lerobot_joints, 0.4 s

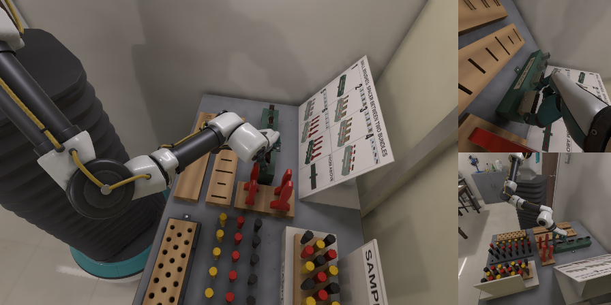R joints -7 44 90 53 -40 -47, 429 -488 61, 23 -31 -92, 82 57 1, 35, tips 16 12 124, 15 80 126, 6 45 63, -10 43 56, -22 42 51. Torso joints 450. Base. Camera 14 -706 704, 43 39 -81, 70 -71 3
{"j1.pos": -7.0, "j2.pos": 43.9, "j3.pos": 89.5, "j4.pos": 52.5, "j5.pos": -40.3, "j6.pos": -47.5, "grip.pos": 37, "thumb_x.pos": 15.8, "thumb_y.pos": 11.9, "thumb_z.pos": 124.4, "index_x.pos": 15.4, "index_y.pos": 79.6, "index_z.pos": 125.6, "middle_x.pos": 6.5, "middle_y.pos": 44.9, "middle_z.pos": 63.2, "ring_x.pos": -10.5, "ring_y.pos": 43.0, "ring_z.pos": 56.0, "little_x.pos": -21.8, "little_y.pos": 41.6, "little_z.pos": 51.3, "t1.pos": 450.4, "forward.pos": 0.0, "left.pos": 0.0, "turn_left.pos": 0.0}

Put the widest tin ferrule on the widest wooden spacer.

{"j1.pos": -6.4, "j2.pos": 43.1, "j3.pos": 88.3, "j4.pos": 52.7, "j5.pos": -40.1, "j6.pos": -48.7, "grip.pos": 21, "thumb_x.pos": 16.5, "thumb_y.pos": 28.4, "thumb_z.pos": 122.4, "index_x.pos": 16.3, "index_y.pos": 65.3, "index_z.pos": 123.5, "middle_x.pos": 6.5, "middle_y.pos": 44.4, "middle_z.pos": 63.6, "ring_x.pos": -10.6, "ring_y.pos": 42.7, "ring_z.pos": 56.0, "little_x.pos": -21.0, "little_y.pos": 40.7, "little_z.pos": 52.0, "t1.pos": 450.4, "forward.pos": 0.0, "left.pos": 0.1, "turn_left.pos": 0.0}
